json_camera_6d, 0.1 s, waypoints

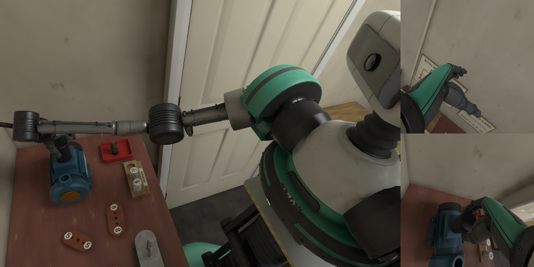R -461 43 742, -19 69 70, 2 -71 71, 45, tips 6 16 124, 25 76 126, 5 76 125, -10 43 56, -22 42 51. L -103 213 108, -93 -14 33, 35 -55 76, 96, tips 15 12 123, 21 -106 124, 4 -106 125, -13 -107 122, -28 -104 102. Base. Camera 1671, 18 -70 -69
{"right": {"position": [-0.461, 0.043, 0.742], "rotation": [-0.982, -0.146, -0.120, 0.019, -0.706, 0.708], "gripper": 0.045, "thumb": [0.006, 0.016, 0.124], "index": [0.025, 0.076, 0.126], "middle": [0.005, 0.076, 0.125], "ring": [-0.010, 0.043, 0.056], "little": [-0.022, 0.042, 0.051]}, "left": {"position": [-0.103, 0.213, 0.108], "rotation": [-0.080, -0.822, -0.564, 0.349, -0.554, 0.756], "gripper": 0.096, "thumb": [0.015, 0.012, 0.123], "index": [0.021, -0.106, 0.124], "middle": [0.004, -0.106, 0.125], "ring": [-0.013, -0.107, 0.122], "little": [-0.028, -0.104, 0.102]}, "base": [0.000, 0.000, 0.000]}

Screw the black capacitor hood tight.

{"right": {"position": [-0.454, 0.015, 0.714], "rotation": [-0.981, -0.156, -0.116, 0.027, -0.703, 0.710], "gripper": 0.062, "thumb": [0.012, 0.006, 0.124], "index": [0.025, 0.087, 0.126], "middle": [0.005, 0.088, 0.125], "ring": [-0.010, 0.042, 0.060], "little": [-0.022, 0.040, 0.055]}, "left": {"position": [-0.103, 0.213, 0.109], "rotation": [-0.081, -0.821, -0.565, 0.349, -0.554, 0.756], "gripper": 0.096, "thumb": [0.015, 0.012, 0.123], "index": [0.021, -0.106, 0.124], "middle": [0.004, -0.106, 0.125], "ring": [-0.013, -0.107, 0.122], "little": [-0.028, -0.104, 0.102]}, "base": [0.000, 0.000, -0.001]}
